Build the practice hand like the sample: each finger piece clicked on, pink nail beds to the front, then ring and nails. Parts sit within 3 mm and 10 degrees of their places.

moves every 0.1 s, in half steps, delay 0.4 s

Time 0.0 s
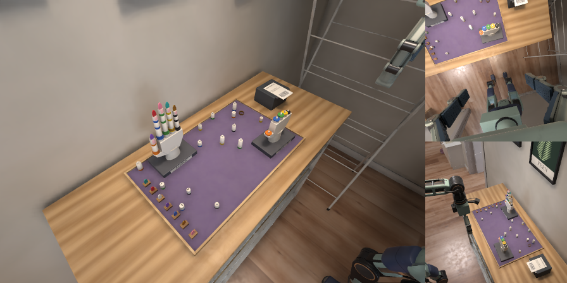C549 R597557351500600500573500568138e650485281

hold
B504502500
B513506501
B525512502
B537518503
B546523504
B552526505
B554527505
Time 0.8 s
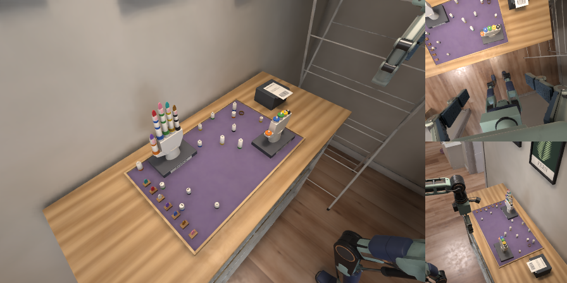C549 R594557352500600500573500568138e648485282

B553526504
B548524504
B540520503
B531515502
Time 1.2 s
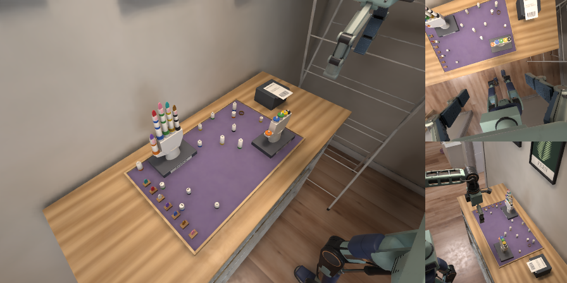C549 R571557359500600500572500569138e628485289

B519509502
hold
hold
hold
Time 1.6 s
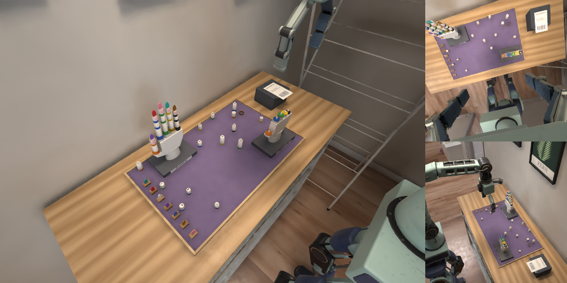C549 R548557366501600500571500570138e605485297

hold
hold
hold
R499500498500500500460
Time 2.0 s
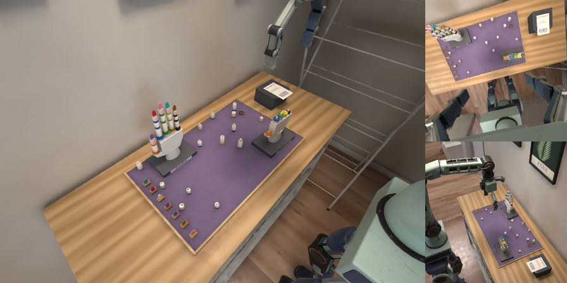C549 R546557367500600500571500570138e600485299

R483502492501502502460
R463506483501504502460
R440520472504504502460
R417534465504506502460
R408542463505508504460
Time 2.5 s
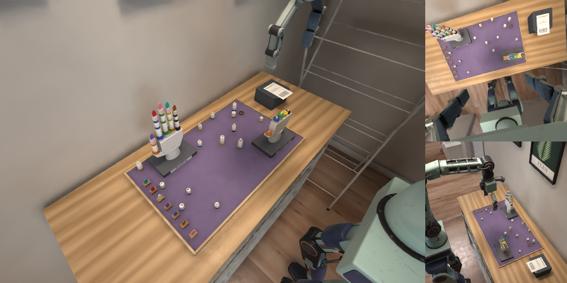C549 R545557367500600500571500570138e600485298

R409544467503508505460
R409546472503508505460
R407548475506508506467
R406548478506508506500
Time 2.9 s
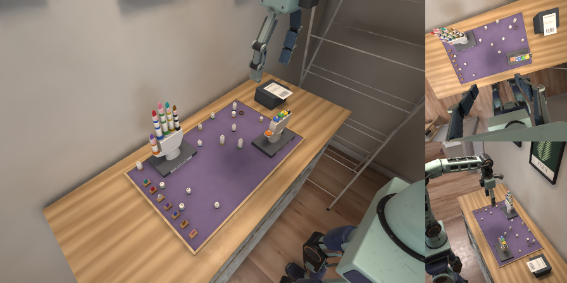C549 R533562361499600502574499568091e596485299

R407548480504506507500
R406550485503506505500
R405548491505508504500
R402548495506508506500
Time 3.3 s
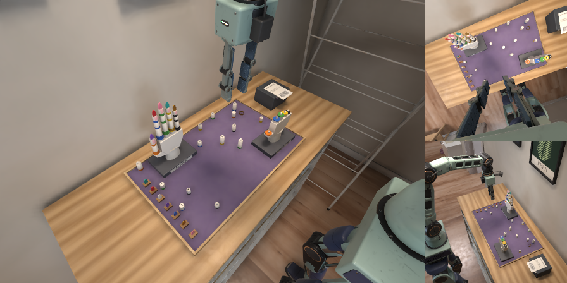C549 R512572355496600506578499563033e586488301

R404548496506508506500
R405548503506508506500
R405548507506508506500
R408550510506508506500
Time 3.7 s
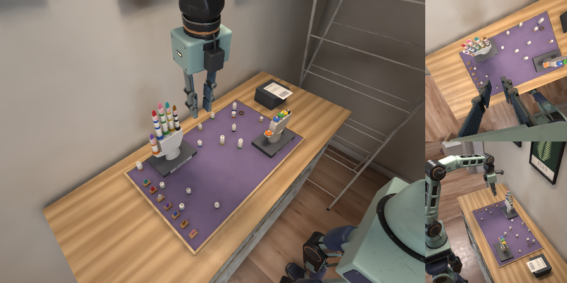C549 R492582352494599510581499558029e570494303

R407550513506508506500
R408552519505506504500
R412554522505506504500
R422564523505506504500
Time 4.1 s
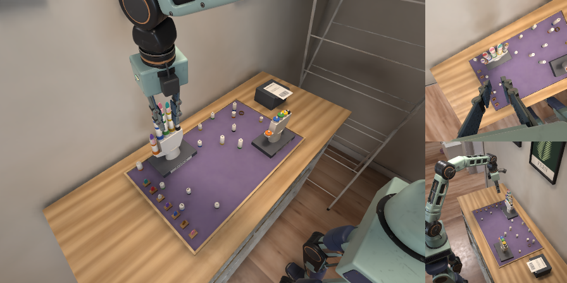C549 R471593352492599514585499553029e553505305

R434574520505506504500
R454586517503504505500
R468598513
R479602511502502503500
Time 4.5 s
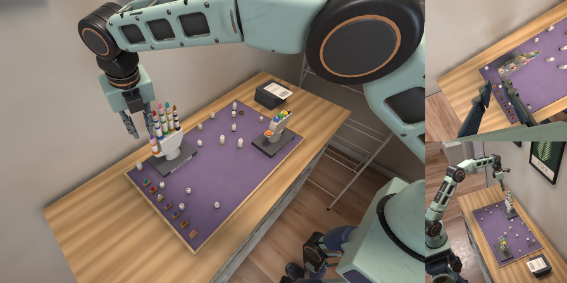C549 R450605355491598518588499548029e537523309

R484594508
R490570504
R497546502
R499520503
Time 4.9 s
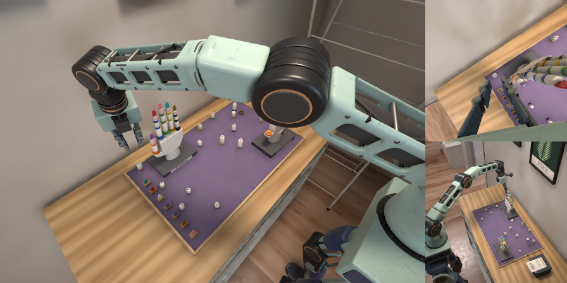C549 R439624358490597520589499546029e527542312

hold
R500500500
hold
R500502500
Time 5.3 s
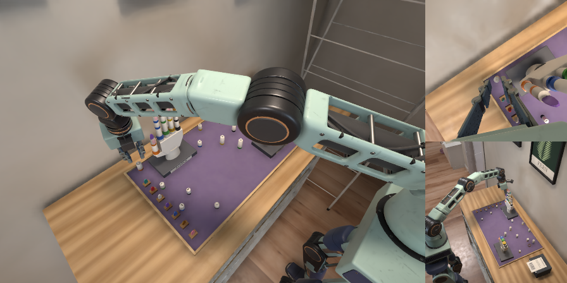C549 R437640359490597521589500545029e524552313

R498516501
R498534504502500499500
R499544503
R498540501
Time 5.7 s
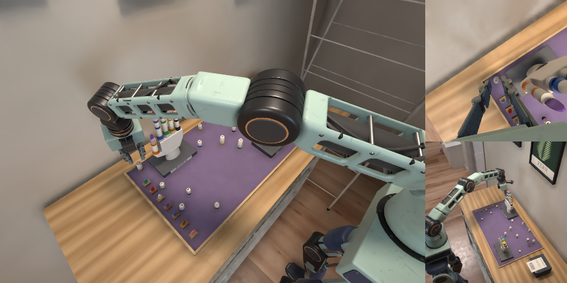C549 R437641359490597521589500545029e524552313

R500532500
R500526500
R500516500
R500508500
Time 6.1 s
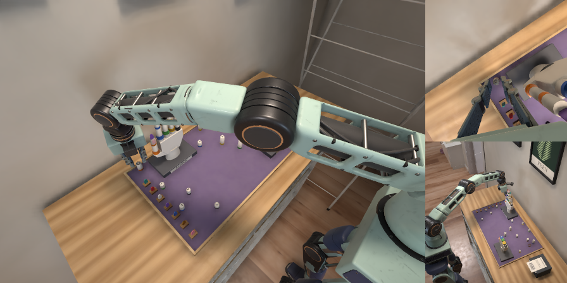C549 R437647360490597522589499545029e523556314

hold
R500502500
R499500498500500500471
hold
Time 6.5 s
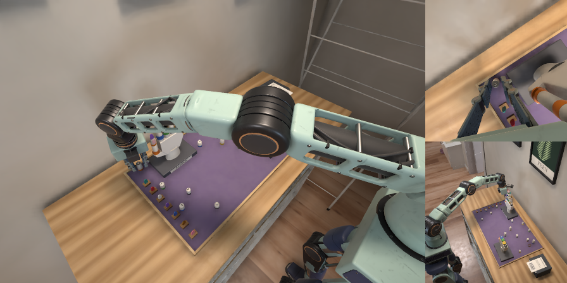C549 R437653360490597522589499545028e522560314

R500500500
hold
hold
hold
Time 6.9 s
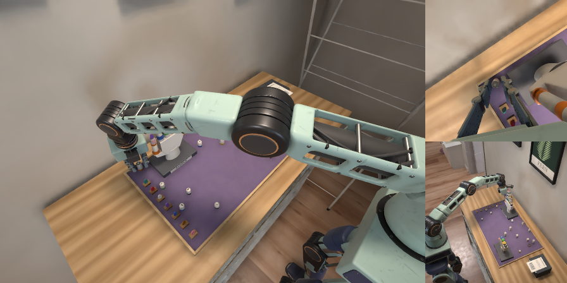C549 R437653360490597522589499545028e522560314

R500496500
R502480499500502500500
R505456497500508500500
R513426490500518500500
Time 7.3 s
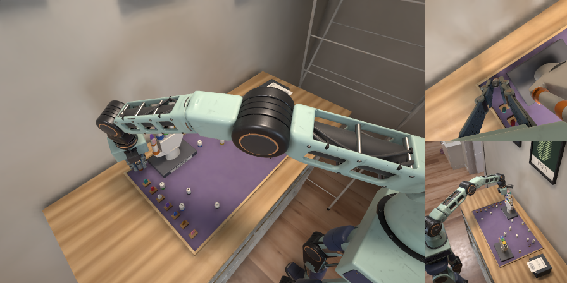C549 R437653360490597522589499545017e522560314

R522406482500524500500
R537404472500526500500
R549414462500528500500
R566436452499526498500
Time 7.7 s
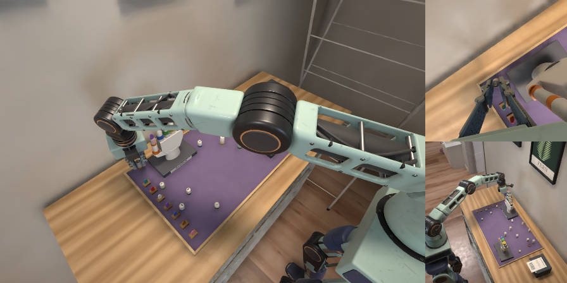C549 R437648360490597522590499543017e523556313

R581456445501522497500e543408440
R591470446501522497500e547416440
R597476447499524498500
R602484455498524497500
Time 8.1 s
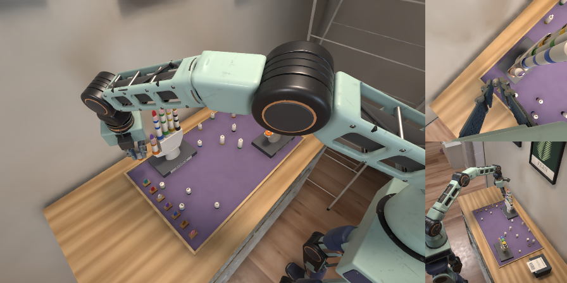C549 R445628354493597524597501524017e528536306

R605488461500526496500
R606492469501528497500
R608496477501528497500
R611498492499528498500
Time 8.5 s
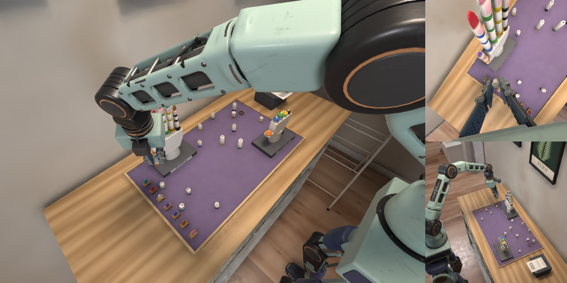C549 R463621342497597525600501507017e539516293

R609498505499528498500
R606496519499530498500
R603496530501530497500
R600498544501528497500
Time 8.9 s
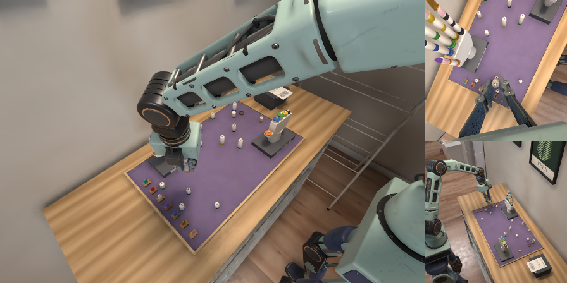C549 R487619335502597525599501487017e552504286

R593498555501528497500
R588498565499528498500
R580498572499526498500
R576500580500524500500
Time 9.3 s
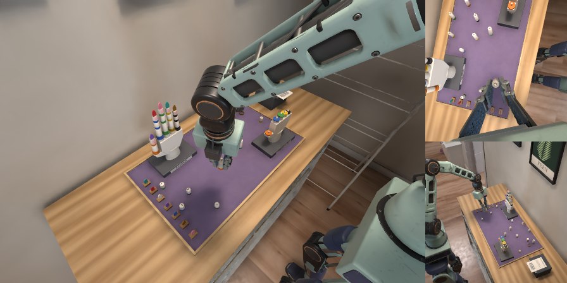C549 R510618338507597523594501465017e565496287

R572502585502524499500
R565502589502522499500
R560504592502522499500
R554510591502520499500
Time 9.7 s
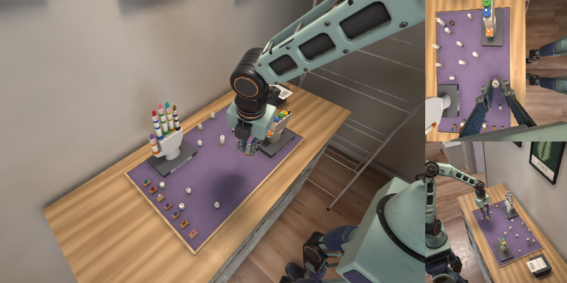C549 R530617351512597520585500447017e571493292

R545514583502516499500
R532520558502512499500
R515524531500508500500
R504514510
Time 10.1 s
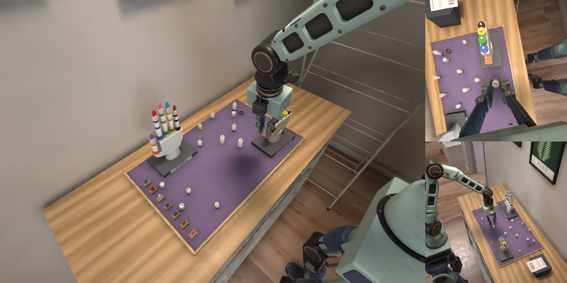C549 R545618371516597517574500433017e569494300

R501504502
R502500499503500501500
hold
R499500498500500500500
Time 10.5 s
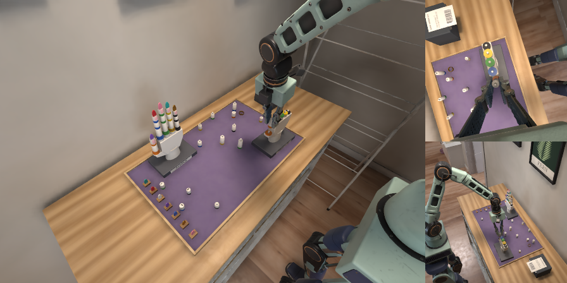C549 R552622384518597515567499426017e564498309

R497502499
R497514499
R499526498
R501528497
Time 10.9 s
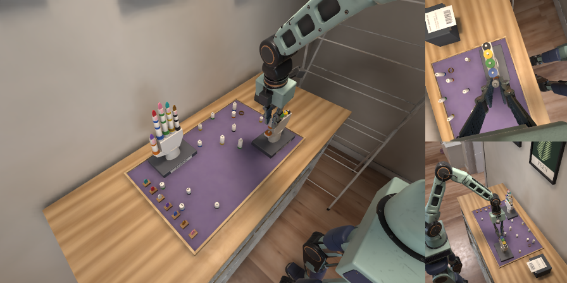C549 R553623384518597516567500425017e563498309

R502522499
R500520500
R500520500
R500520500
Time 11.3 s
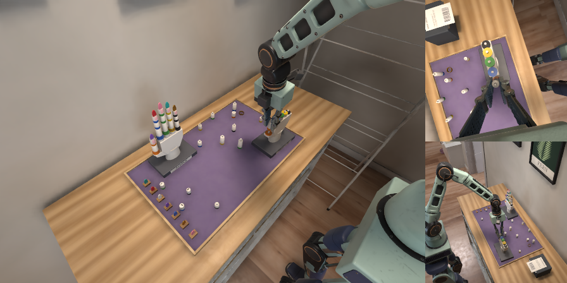C549 R552626384518597516567500425017e562500310

R503524501
R503526501
R502528499
hold
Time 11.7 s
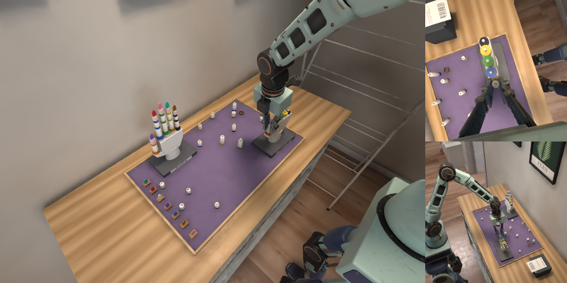C549 R552630384518597516567500425017e560502312

hold
hold
R500516500
R499508498
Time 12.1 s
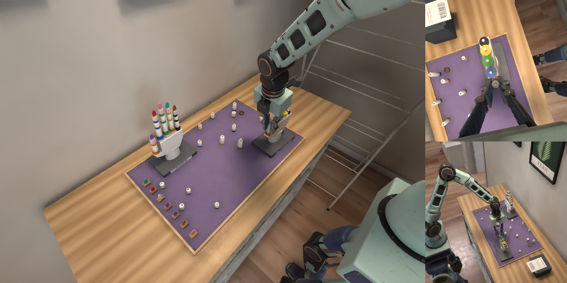C549 R552630384518597517567501426018e559502312

R499500498
R499494498
R499492498
hold
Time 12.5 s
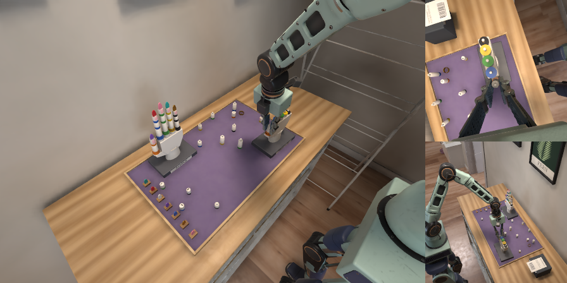C549 R552631384518597517567501425017e559502312

hold
R499492498500500500510
hold
hold
hold
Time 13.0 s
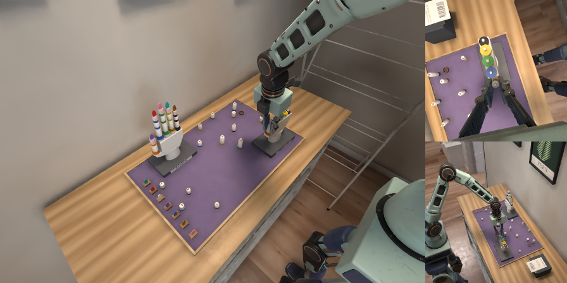C549 R552631384518597516567500425017e560502312

R500490500
R500472500
R495448503497500502500
R487428510494500506500
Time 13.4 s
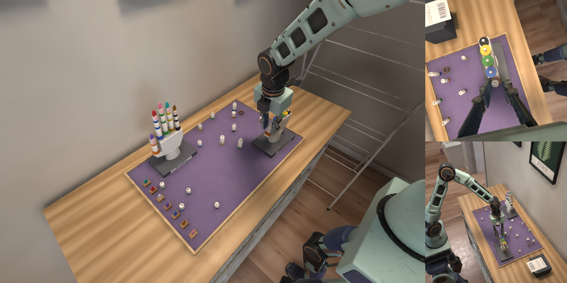C549 R552629383518597517567501426028e560501311

R477442524493500507500
R463480539493500507500
R446520553493500507500
R438548560491500508500
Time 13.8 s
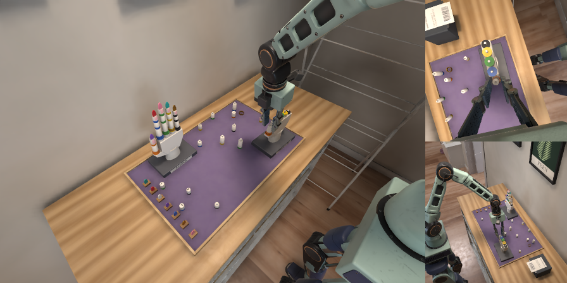C549 R552623384517597516567500426028e563499310

R438562560492500510500
R438568560493500511500
R442572558493500511500
R447576552493500511500
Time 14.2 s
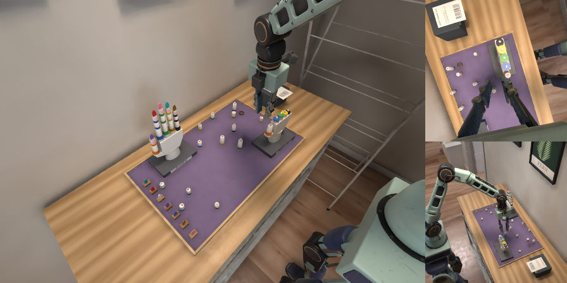C549 R544617392512599510567500426028e563501316

R462568538495500510500
R481552519497500507500
R493532504
R500514500
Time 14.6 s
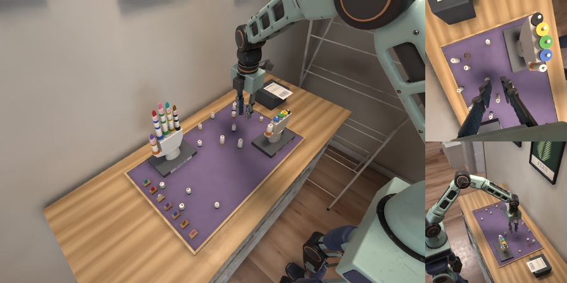C549 R531632405505600503567499426028e554516332

hold
hold
hold
R500520500
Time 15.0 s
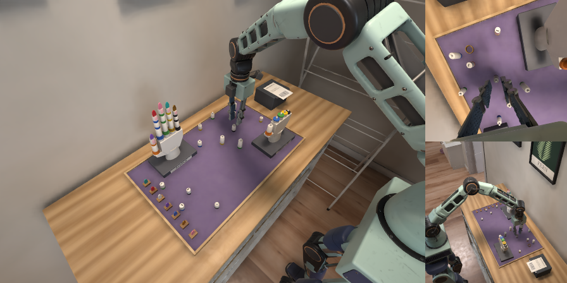C549 R525643410501600500567499426028e551526341

R500540500
R500546500
R500538500
R500524500
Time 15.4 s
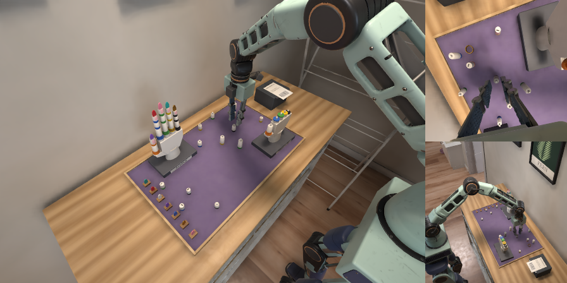C549 R525643410501600500567500426028e552526341

R500512500
hold
hold
R500500500500500500472
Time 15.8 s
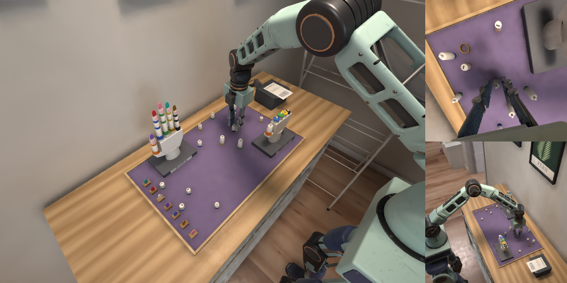C549 R525652410501600500567500426028e550530343

hold
hold
hold
hold
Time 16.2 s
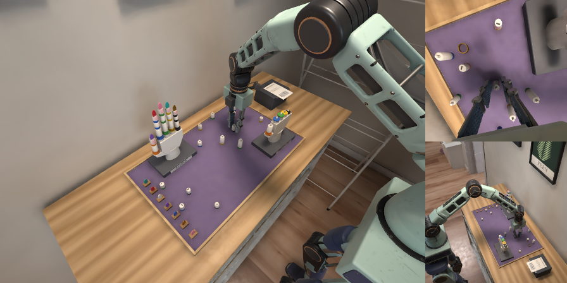C549 R525654410501600500567500426028e550531344

hold
R500496500
R504482500
R511464498
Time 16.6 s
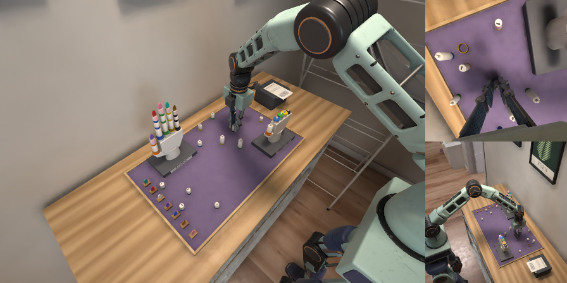C549 R525654410501600500567500426015e550531344

R530442495
R551426492
R565420488
R570424487e539440471
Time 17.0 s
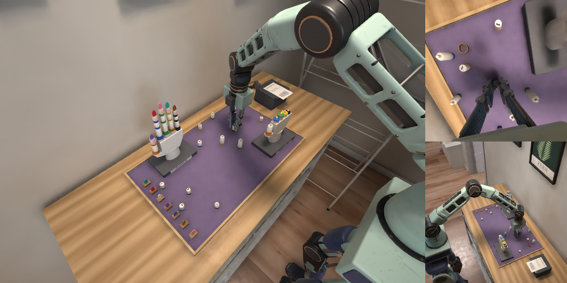C549 R526652410501600500567500426015e550530343

R571428489e539446471
R573428488
R575428488
R575430488
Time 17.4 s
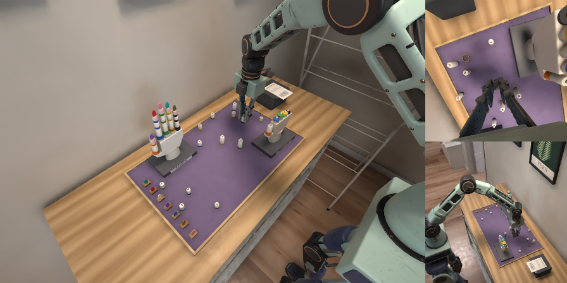C549 R536637408500600501567501426015e557517338

R577434487
R577444487
R568472488
R556502491
